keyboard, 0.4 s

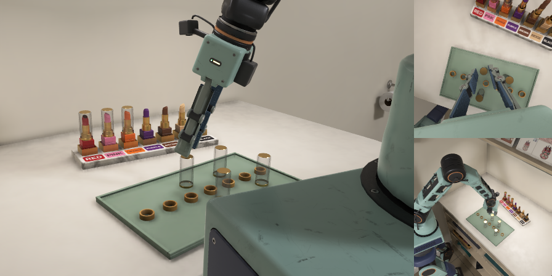R -20 233 644, -33 94 11, 31 0 95, 32. Camera 328, 1 34 94, 100 -4 0

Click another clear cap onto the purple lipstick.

> f6
